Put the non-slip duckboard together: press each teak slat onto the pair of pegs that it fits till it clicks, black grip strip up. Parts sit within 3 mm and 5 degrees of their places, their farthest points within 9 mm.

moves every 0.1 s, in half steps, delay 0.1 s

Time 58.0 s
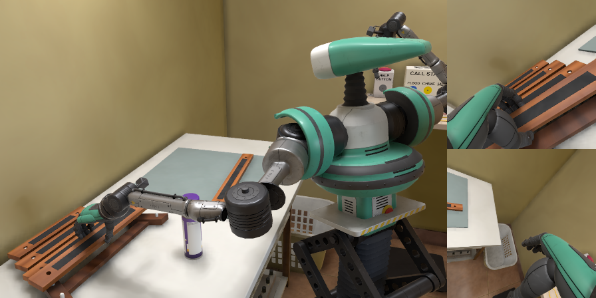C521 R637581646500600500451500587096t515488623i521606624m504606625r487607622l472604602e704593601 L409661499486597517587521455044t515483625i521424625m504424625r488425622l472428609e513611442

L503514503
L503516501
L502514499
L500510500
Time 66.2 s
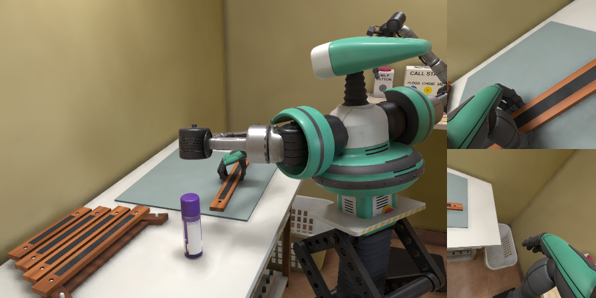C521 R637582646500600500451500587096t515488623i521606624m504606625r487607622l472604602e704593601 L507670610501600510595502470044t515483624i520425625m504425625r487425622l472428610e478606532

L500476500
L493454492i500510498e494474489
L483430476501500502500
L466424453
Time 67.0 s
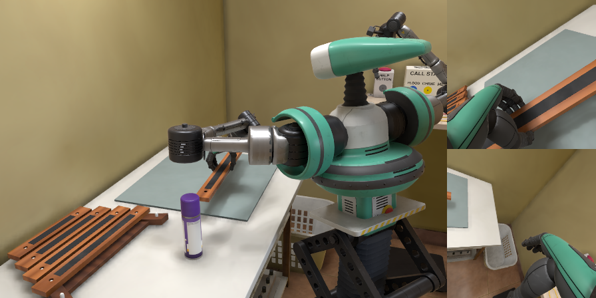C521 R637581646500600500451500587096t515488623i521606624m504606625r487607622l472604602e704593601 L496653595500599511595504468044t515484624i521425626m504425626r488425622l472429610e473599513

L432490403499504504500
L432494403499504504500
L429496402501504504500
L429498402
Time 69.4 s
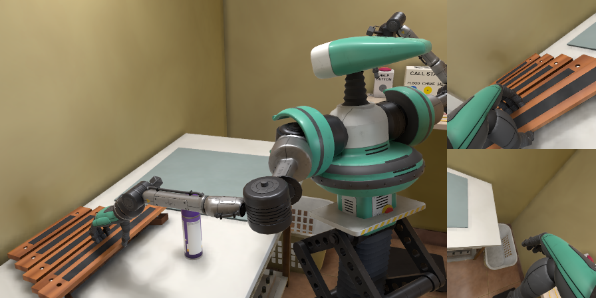C521 R637582646500600500451500587096t515488623i521606624m504606625r487607622l472604602e704593601 L422661493493599515588513455044t514484624i521425625m504425626r488425622l472429610e522606437

hold
hold
L500504500501500502500
L500512500501498502500
L500516500501498502500
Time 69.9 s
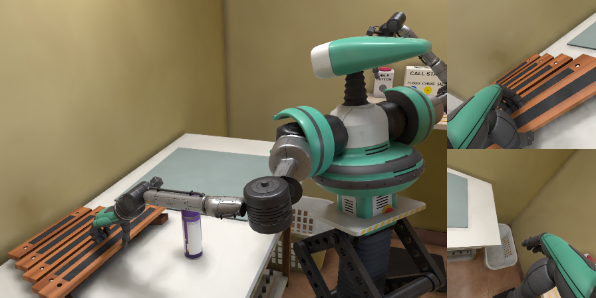C521 R637581646500600500451500587096t515488623i521606624m504606625r487607622l472604602e704593601 L422661493492599515588514455044t514484624i521425625m504425626r488425622l472429610e523606437

L500516500
L500512500
hold
L500502500
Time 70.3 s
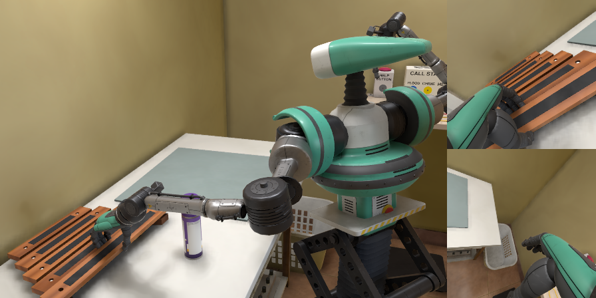C521 R637581646500600500451500587096t515488623i521606624m504606625r487607622l472604602e704593601 L422664493491598515589515456044t515484624i521425625m504425626r488425622l472429610e522607437

L500500500
hold
hold
L500500500t500491499i500505499m500503499r500501500
L500502500t500501500i500501500m500501500r500501500
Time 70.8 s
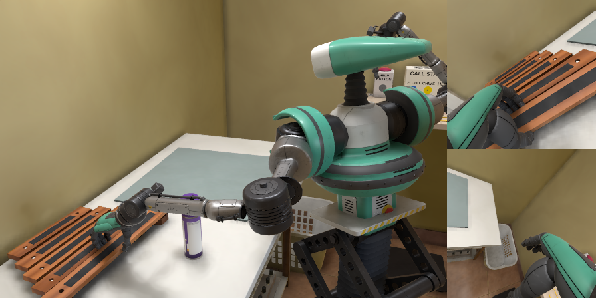C521 R637582646500600500451500587096t515488623i521606624m504606625r487607622l472604602e704593601 L422665493491598515589515456044t514484624i521425625m504425626r488425622l472429610e522607437

Li500499500m500499500r500499500l500499500
L502500499t500501500i500498500m500498500r500498500l500498500
L504492501499500498500t500501500i500497500m500497500r500497500l500497500
L508486499499500496500t500502500i500497500m500496500r500497500l500496500
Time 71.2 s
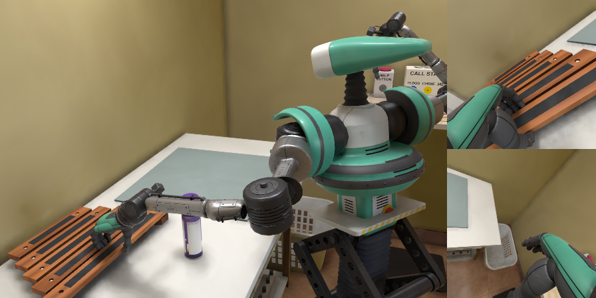C521 R637582646500600500451500587096t515488623i521606624m504606625r487607622l472604602e704593601 L423665493491598515589515456048t514486624i521423626m504424625r488423622l472428610e522607437

L518484496495500491500t500504500i500495500m500493500r500494500l500491500
L527486493493498487500t500503500m500495500l501491500
L533490492493498486500t500501500l501492500
L532498495495498487500l500495499
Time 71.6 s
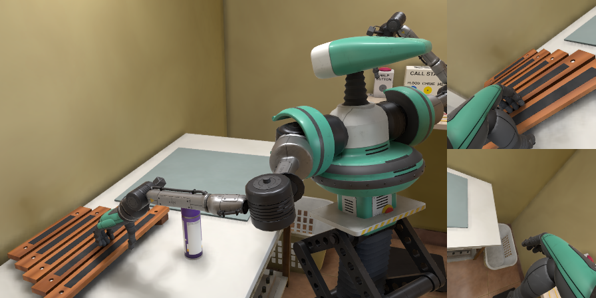C521 R637582646500600500451500587096t515488623i521606624m504606625r487607622l472604602e704593601 L427662492497599512590508457057t514489624i521418626m503417625r488418622l473419610e524604436

L526512495496500489500
L518524498497500491500e504500499
L509532497t501500500e500504500
L508540497m501502501e498506501
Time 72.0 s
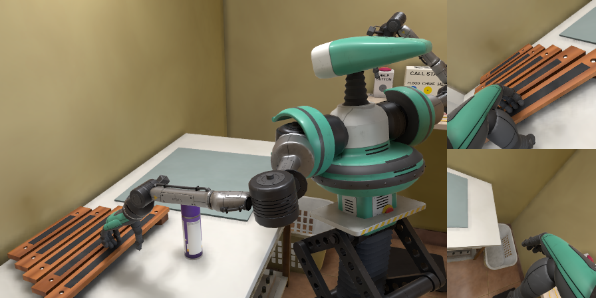C521 R637582646500600500451500587096t515488623i521606624m504606625r487607622l472604602e704593601 L431663491502600509590502457058t514489624i521418626m503415624r488417622l472415609e525602436

L506542498498500494500m501503502e494506502
L506544498m501504503e494506502
L504544499e491506503
Lm502505503
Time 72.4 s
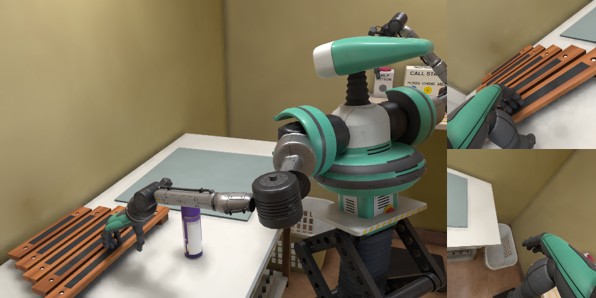C521 R638582646500600500451500587096t515488623i521606624m504606625r487607622l472604602e704593601 L431664491498600510590506457058t515489624i521418625m503415623r488417622l472415609e526603436

Lm502505504
Lm502506504
hold
L506536498
L506524498m502506505
L508498497t500506500i499492500m502499505r500494500l500494500
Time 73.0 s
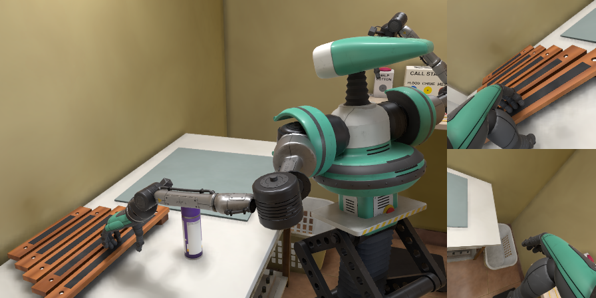C521 R638582646500600500451500587096t515488623i521606624m504606625r487607622l472604602e704593601 L431664491498600510590506457057t515489624i521418625m504416624r488417622l472415609e526603436

L510464499t500511500i500488500m502492505r500488500l500490498
L516430497497500491500t500516500i500486500m501487502r500484500l500487496e511482496
L524400491495500498500t500517499i500484499m499482498r500483500l500488494e523478494
L535400485494500500500t500513498i500488498m498485496r500490500e533478492
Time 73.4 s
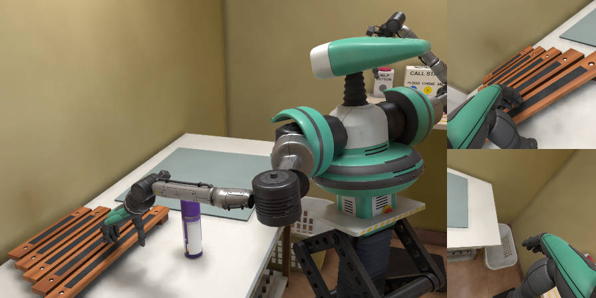C521 R636581646500600500451500587096t515488623i521606624m504606625r487607622l472604602e704593601 L433657490503600508590501457076t515499625i521407626m506409629r488406622l472407608e527601435

L535416485494502500500r500492499l500493496e533480492
L529432487494502500500t500503499e522516496
L529438487494500502500l499496498e513572500
L531438487494500502500i500499500e500598506
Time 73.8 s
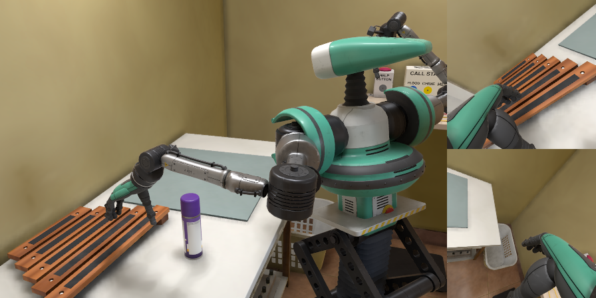C521 R637581646500600500451500587096t515488623i521606624m504606625r487607622l472604602e704593601 L440639487502600503590500457096t515512623i521395624m504394625r487394621l473399604e534598434

L529444486494500502500e496572508
L522462490e494538506
L511478496e495518504
L504492499e493510505
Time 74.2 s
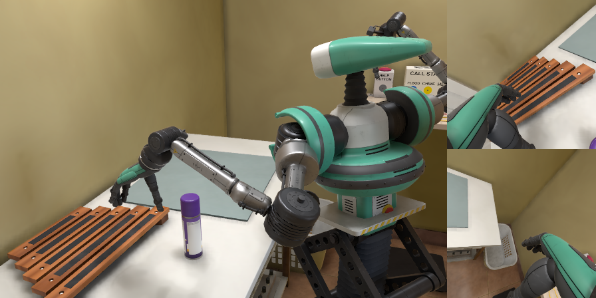C521 R637581646500600500451500587096t515488623i521606624m504606625r487607622l472604602e704593601 L445628484500600500590500457096t515512623i521394624m504394625r487393621l472396602e534613435

Re499502503 Le496504501
hold
hold
hold
